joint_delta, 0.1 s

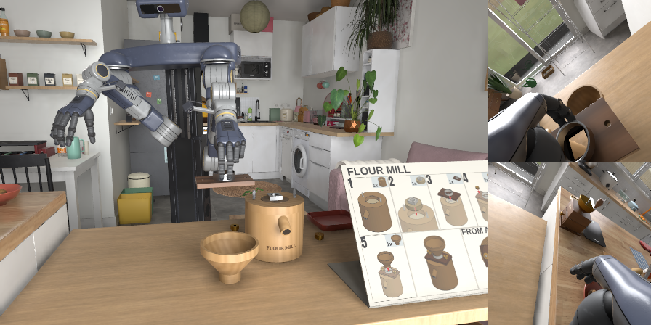R joints -70 53 62 123 -47 -95 -29, 443 -155 294, 4 0 -100, 100 1 4, 96, tips 15 -12 123, 21 106 124, 4 106 125, -13 107 122, -28 104 102. L joints 6 22 14 112 -5 -97 0, 473 289 225, 0 0 -100, -93 -38 0, 52, tips 16 -12 125, 24 -79 125, 6 -80 125, -10 -42 56, -22 -41 51. Torso joints 646. Base. Camera 1319 508 401, -97 -19 -17, -19 98 0

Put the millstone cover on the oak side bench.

R499499499500498501501500 L448430474492479573578485t502470494i498515498m500515496r499499499l501501500 B500500500
